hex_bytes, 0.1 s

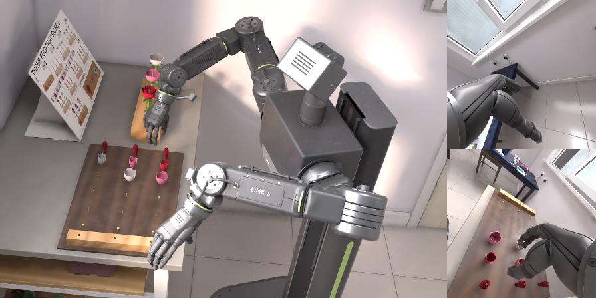R -82 1267 1516, 0 100 0, -46 0 -89, 47, tips 13 9 105, 20 68 105, 5 69 106, -8 34 55, -18 33 50. L -12 1049 878, 0 100 0, 80 0 60, 81, tips 13 10 103, 18 -89 104, 3 -90 105, -11 -90 102, -24 -88 86. Base. Camera 1402, 6 65 76, 100 -10 0

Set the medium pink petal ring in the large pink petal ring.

87D8A488180C7FB7816B1800800800800800800800800800800800800800800800800800800800800800000800800800800800800800800800800800800800800800800800800
